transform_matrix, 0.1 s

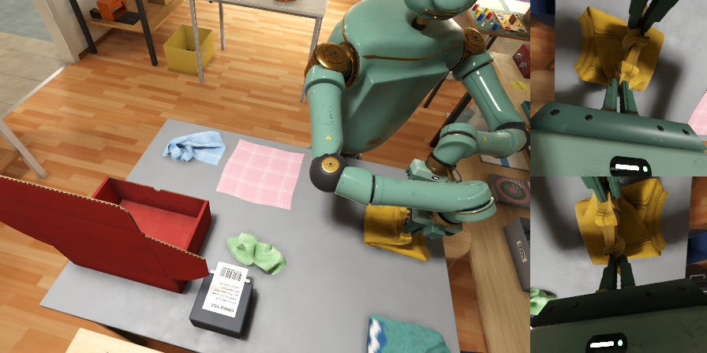R 518 -113 102, -21 -2 -98, 54 83 -13, 8. L 440 -51 103, 14 -23 -96, -55 -83 12, 7. Base. Camera 721 -650 784, -56 25 -79, 34 94 6
right matrix: -0.817 0.538 -0.205 0.518 0.553 0.833 -0.017 -0.113 0.162 -0.127 -0.979 0.102; gripper: 0.008
left matrix: 0.823 -0.549 0.142 0.440 -0.512 -0.827 -0.233 -0.051 0.246 0.119 -0.962 0.103; gripper: 0.007
base: 0.000 0.000 0.000

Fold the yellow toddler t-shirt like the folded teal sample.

right matrix: -0.814 0.535 -0.224 0.533 0.557 0.829 -0.043 -0.093 0.163 -0.160 -0.974 0.081; gripper: 0.007
left matrix: 0.827 -0.547 0.127 0.454 -0.503 -0.822 -0.266 -0.031 0.251 0.156 -0.955 0.084
